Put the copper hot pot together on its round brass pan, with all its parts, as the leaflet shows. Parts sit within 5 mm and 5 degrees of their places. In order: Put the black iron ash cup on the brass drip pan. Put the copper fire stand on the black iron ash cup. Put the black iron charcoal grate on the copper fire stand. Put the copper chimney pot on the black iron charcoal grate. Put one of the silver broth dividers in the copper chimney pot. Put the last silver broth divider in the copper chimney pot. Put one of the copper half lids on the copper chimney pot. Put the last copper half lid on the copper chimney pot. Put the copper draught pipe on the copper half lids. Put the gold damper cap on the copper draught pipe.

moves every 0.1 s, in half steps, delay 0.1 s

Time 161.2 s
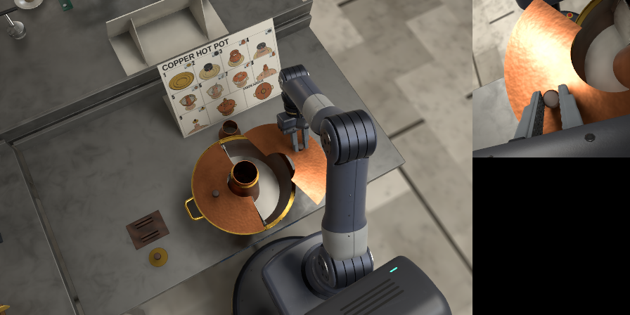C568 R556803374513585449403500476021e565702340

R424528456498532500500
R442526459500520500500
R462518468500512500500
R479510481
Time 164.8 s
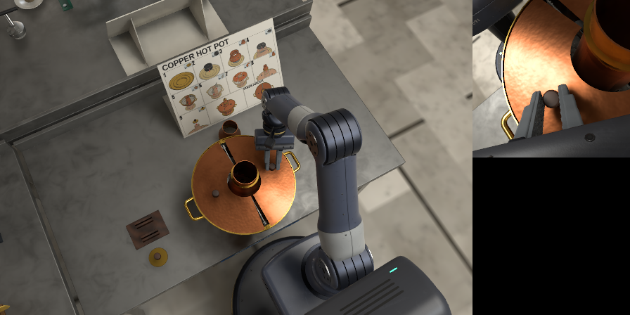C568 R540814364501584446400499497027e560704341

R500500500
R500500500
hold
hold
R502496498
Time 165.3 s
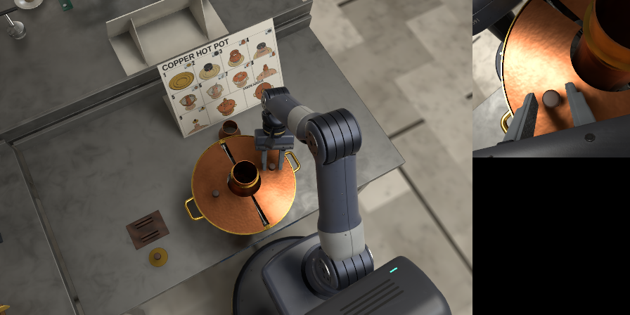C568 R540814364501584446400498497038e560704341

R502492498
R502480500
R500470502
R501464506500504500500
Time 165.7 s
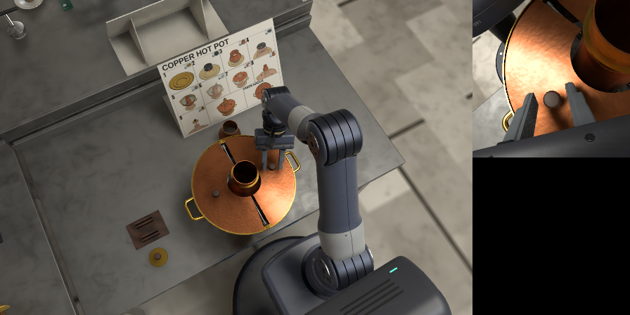C568 R540811364500584446400498497038e561703339

R501466516500508500508
R497472541500518500500
R489482565500530500517
R478494587500540500500
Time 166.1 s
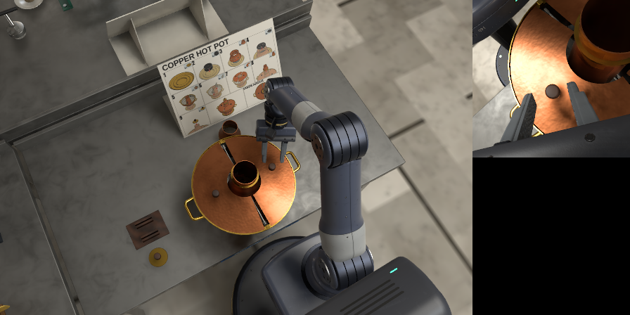C568 R540805369497584447400498504046e562702339

R467502603502548500510
R459514608500552502500
R455524607501554504509
R453534603501556504500
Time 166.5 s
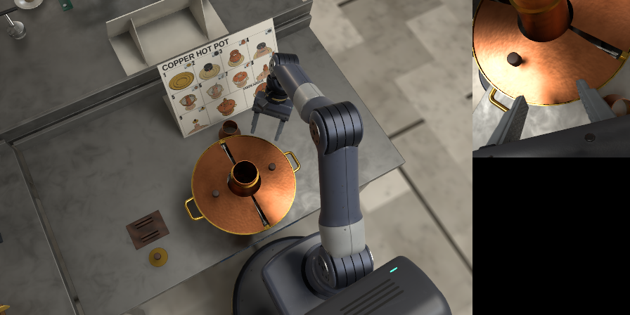C568 R533805390479584451407498537064e563711350

R449542596503554504505
R447550580501552504500
R449554559499550504500
R453558534499544504500
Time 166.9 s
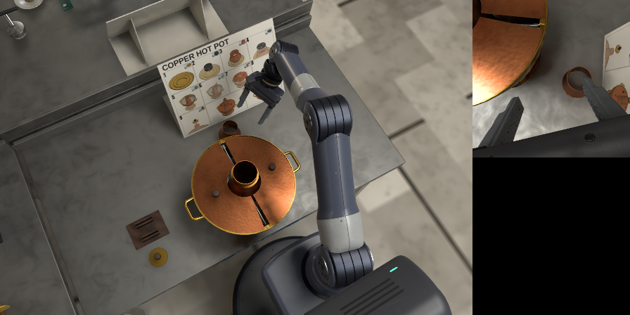C568 R521816413457583464433497574078e562727363

R457556511496538503500
R464548494496530503500
R474538488496520501500
R486520490498512500500
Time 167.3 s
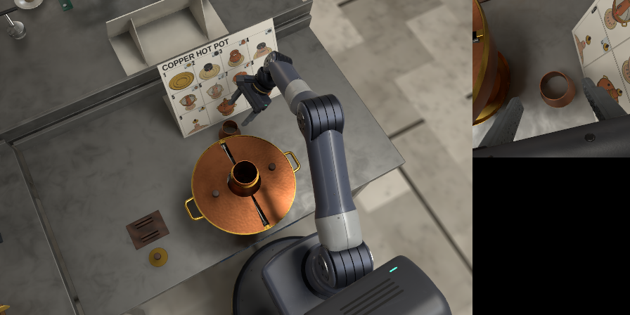C568 R513827416448581474454499589078e560731365

R495510493
R499502496500502500500
hold
hold
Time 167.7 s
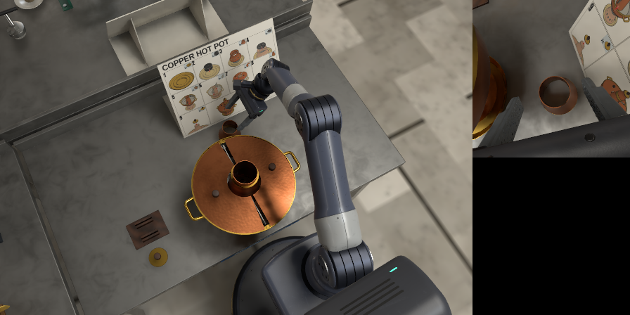C568 R511829415447581475457500590078e559731365

R499504496
R495510495
R488526492
R484540489
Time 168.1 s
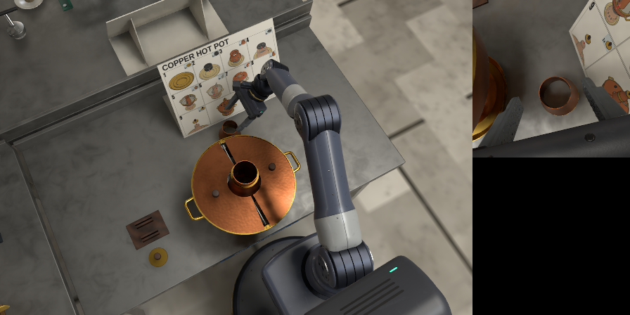C568 R510831414447581475457500590078e558732365

R488546490
R495544493
R499538496
R500532498
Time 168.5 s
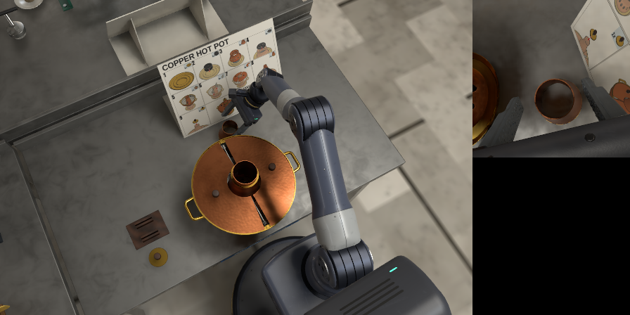C568 R508841413447581475457500590078e556738368

R500520500
R502510500
R502502500
hold
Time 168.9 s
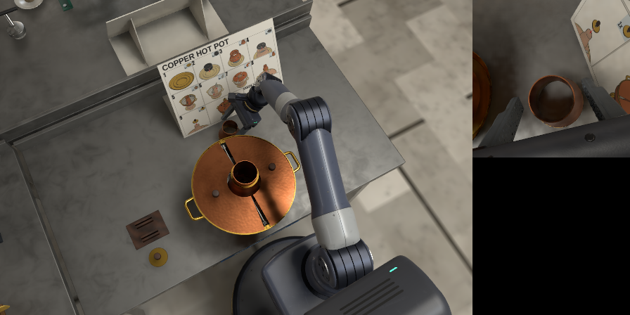C568 R508846413447581475457500590078e556740369

R500498498500500500460
R500498498500500500460
R502498500500500502460
R502498500500500502460
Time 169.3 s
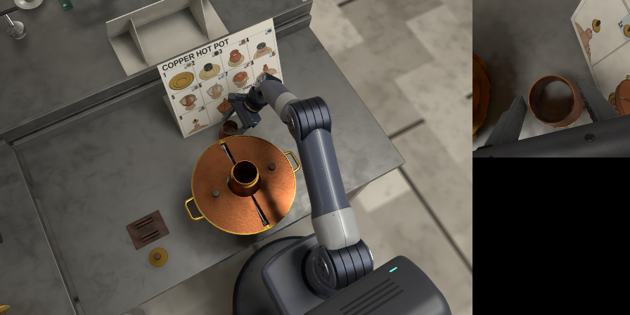C568 R508846413446581475457500590059e556741369

R502498498500500500460
R502498498500500500490
R502498498500500500490
R500498500500500500490
hold
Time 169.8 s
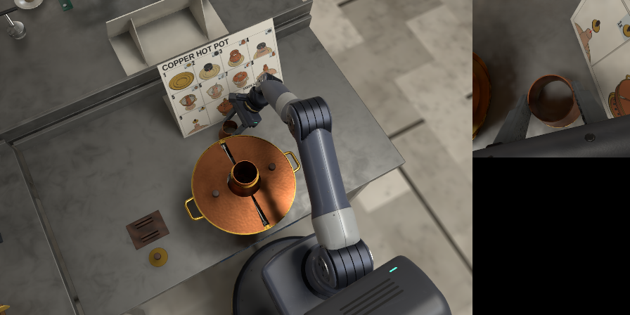C568 R508846413446580475457500591053e556740369

hold
R502498498
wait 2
R502496500
R502492500
R502480500
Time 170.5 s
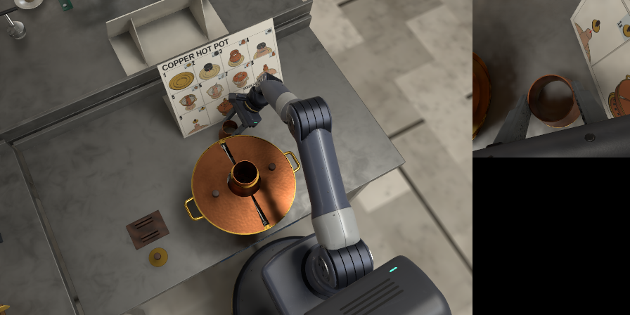C568 R508845413446581475457500590053e556740369

R504464501
R509436507500502500500
R516410509498504500500
R516398509500508500500
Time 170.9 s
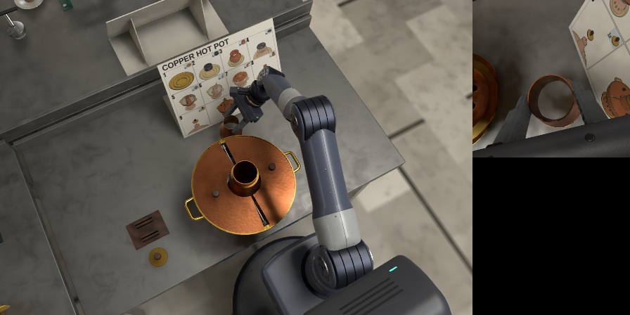C568 R510832414446580475459500591053e558732365

R512394510500512500500
R507392507500516500500
R506392501502520502500
R504396489502524502500
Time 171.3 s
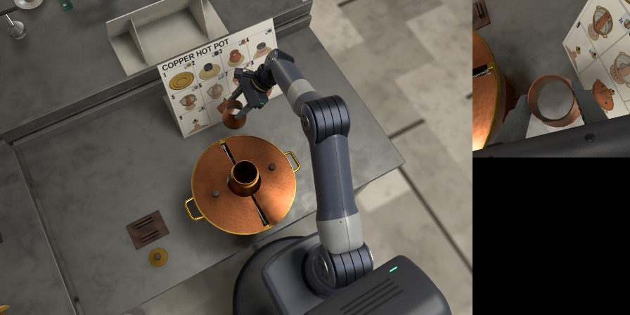C568 R511809416443581483470499596053e562717356

R505400479500524500500
R504406461500524500500
R506416442500524500500
R508420428498524500500
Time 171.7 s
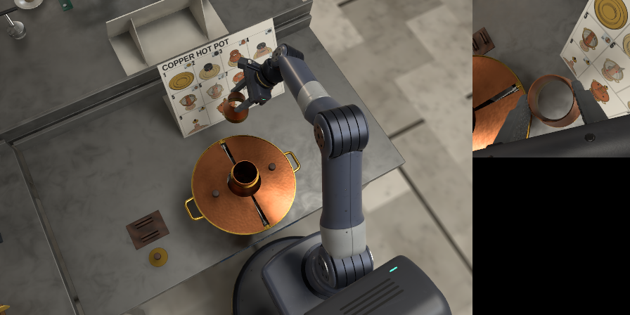C568 R512791409441581493487499599053e565706344

R509426419498522500500
R508432415498522500500
R510436413500522500500
R513442409500522500500
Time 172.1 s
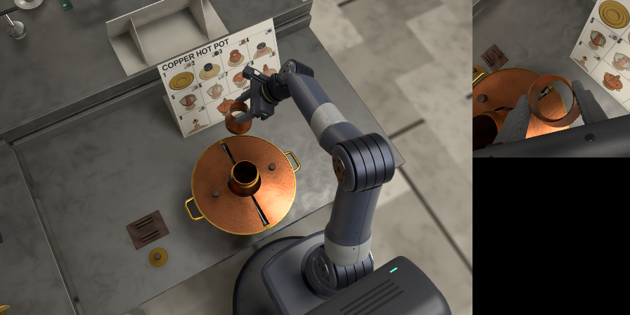C568 R514776392441580503505500600053e569692322

R513454409498522500500
R513476411498520500500
R514496413500518500500
R514512416500518500500
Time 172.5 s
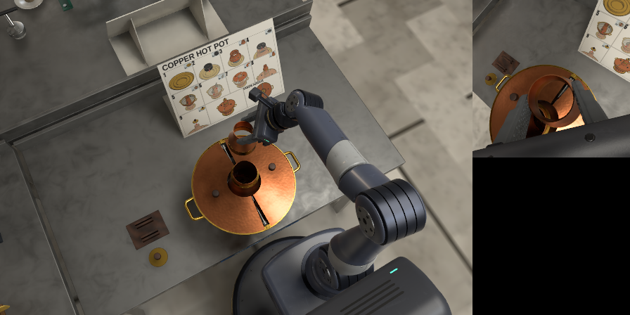C568 R516769369442580513523500597053e578684291

R512522425500516500500
R509526444500512500500
R508522462500508500500
R507512479
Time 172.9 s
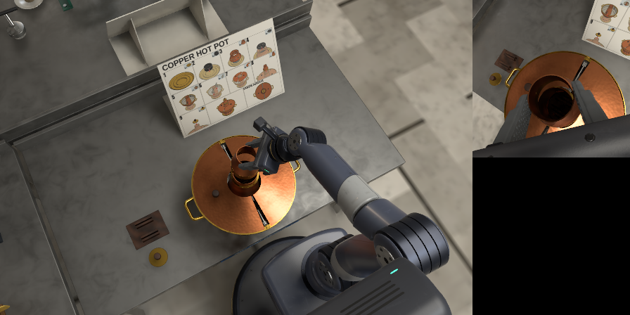C568 R518774356444580519533500594053e584685280

R503504491498502500500
R502502498
hold
R502498500
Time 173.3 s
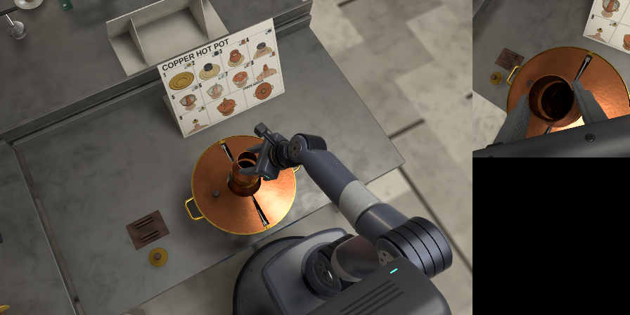C568 R518775355444580519534501594053e584685279

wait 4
R500498502
hold
hold
hold
R500500500
R500504500502500500500
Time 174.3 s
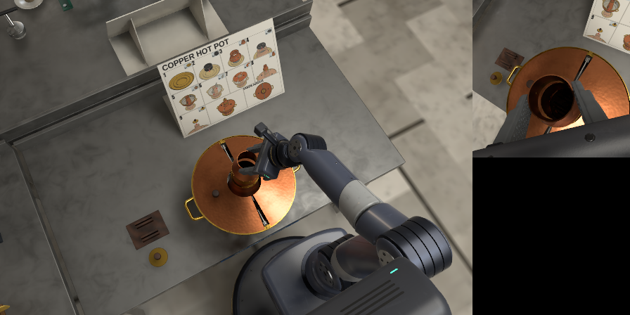C568 R518775355444580519534501594053e584685279

R500508500
R502508500
R502508500500500502500
R502508500
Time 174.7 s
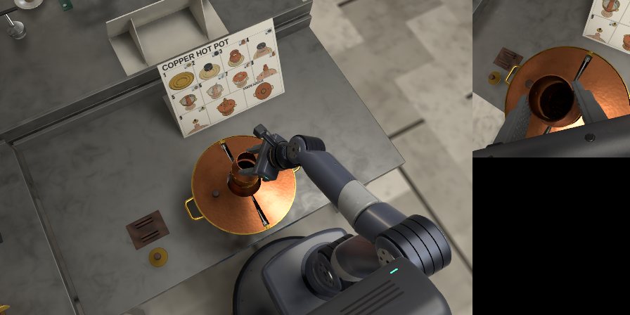C568 R518777355444580520534500594053e584685280

R500510502
R500510502
R502508500
R502508500
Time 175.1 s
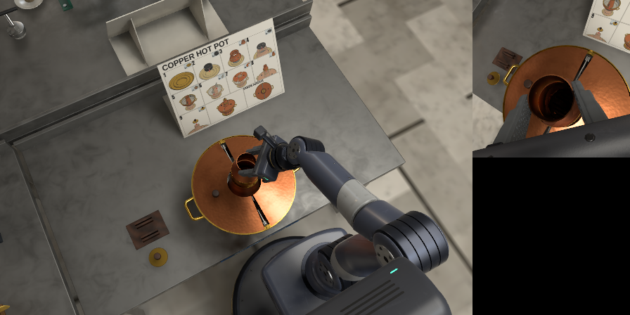C568 R518779355444580520534500594053e583685282

R502510500
R502510500
R502508500
R500506500
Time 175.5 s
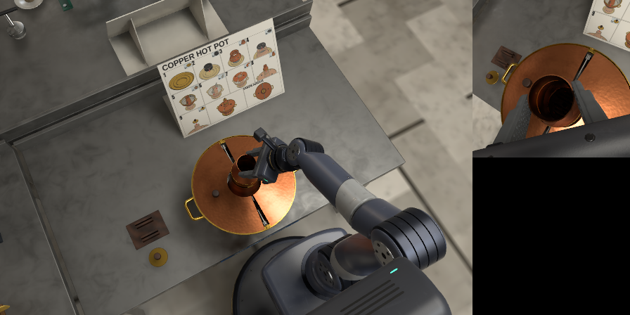C568 R518782355444580520534500594053e582684284

R500504500
hold
hold
hold
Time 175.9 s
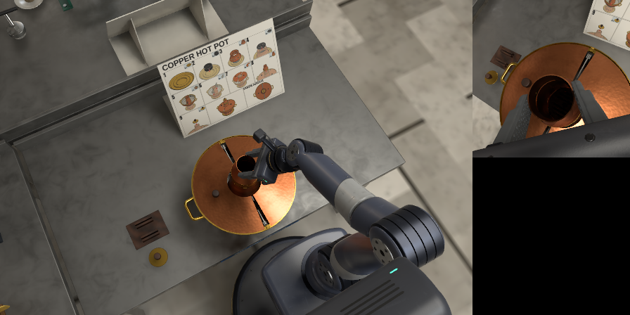C568 R518783355443580520534500594053e581684284

R502500500500500500516
hold
hold
hold
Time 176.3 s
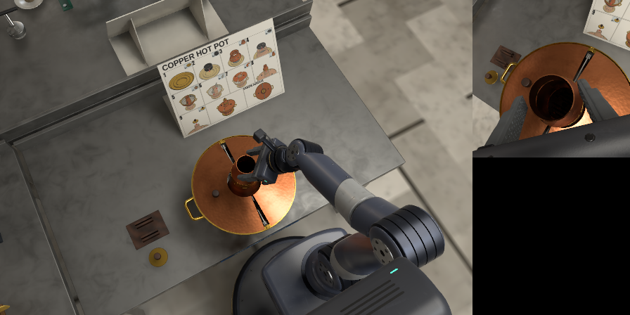C568 R518783355444580520534500594069e581684284

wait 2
R500496502
R500492502
R502482500
R500472500
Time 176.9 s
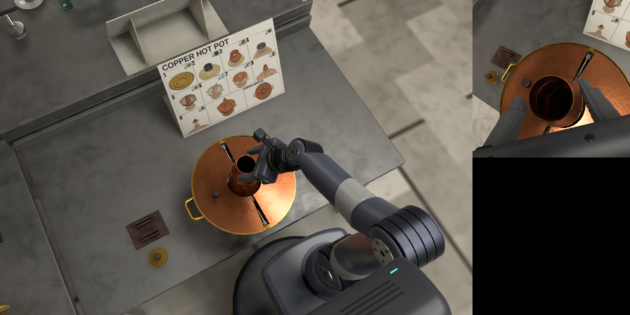C568 R518782355444580520534500594069e582685283

R494464501502498500500
R486462502502494502500
R470466501504490501500
R451476496504484501497
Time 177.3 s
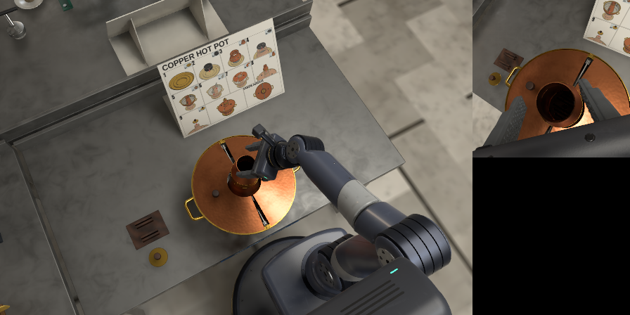C568 R516774355443579520531499595069e584685280

R433494487504478501500
R423510477504476499497
R416526461502474498500
R416538449498474498496
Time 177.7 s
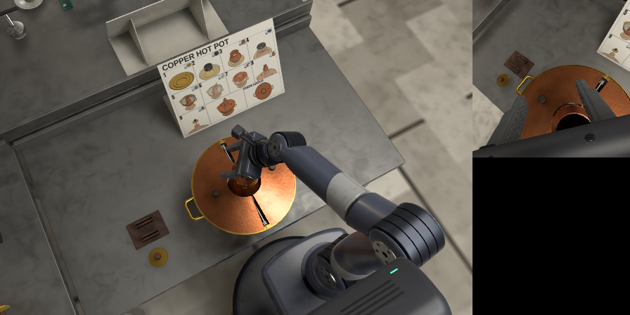C568 R500774351441580512515495599064e579684289

R420550445498476498500
R421558442498476498497
R429566441498478498500
R435570442498480498497
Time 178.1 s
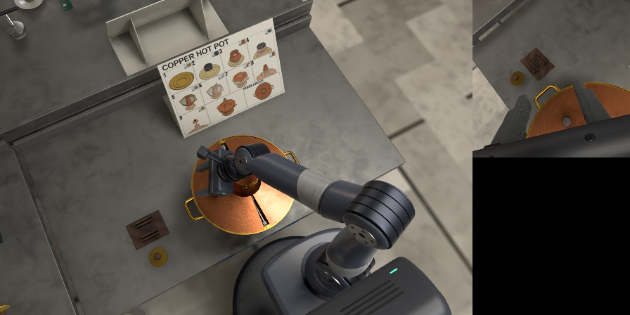C568 R484784341441581502498497600057e569685297

R439574441498482498500
R443578441498484498496
R447578440498486498500
R447580440500486498497
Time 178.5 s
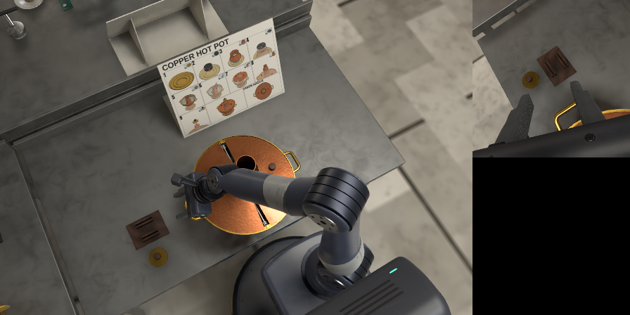C568 R468802327444582492483499599050e547692305

R448580442502486498500
R450580444502486498497
R456580447500488498500
R463582449500490498500
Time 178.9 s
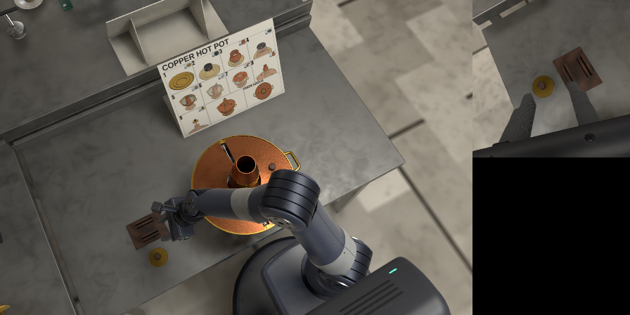C568 R457818315447584487474498597044e533699306

R477578461502494498500
R491572471499498496500
R503558483499500494500
R511540494
